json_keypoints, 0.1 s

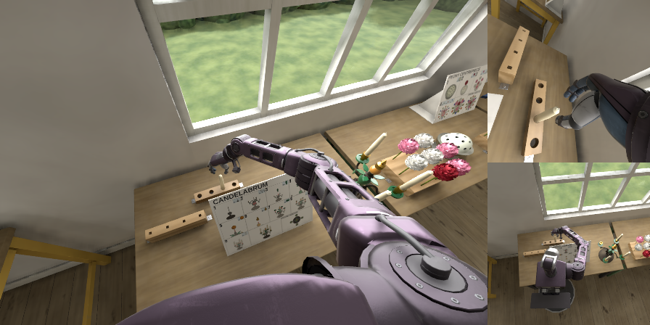R 532 11 195, -1 0 -100, 34 94 0, 36, tips 12 15 105, 20 64 106, 5 63 105, -8 34 56, -18 33 50. Base. Camera 123 -15 833, 56 -11 -82, -19 -98 0
{"arm": {"points": [532.8, 11.2, 315.2, 522.0, -15.3, 195.3, 541.3, 37.7, 195.2], "thumb": [12.3, 14.6, 104.6], "index": [20.0, 63.8, 105.7], "middle": [5.1, 63.4, 105.2], "ring": [-8.1, 34.0, 55.7], "little": [-17.6, 33.2, 50.1]}, "base": [0.0, 0.0, 0.000]}

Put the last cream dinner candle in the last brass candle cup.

{"arm": {"points": [533.3, 14.6, 309.5, 523.2, -12.4, 189.6, 542.5, 40.7, 189.3], "thumb": [12.6, 14.1, 104.1], "index": [19.4, 64.4, 105.3], "middle": [4.6, 63.8, 105.1], "ring": [-8.2, 34.0, 56.0], "little": [-17.4, 33.3, 50.2]}}
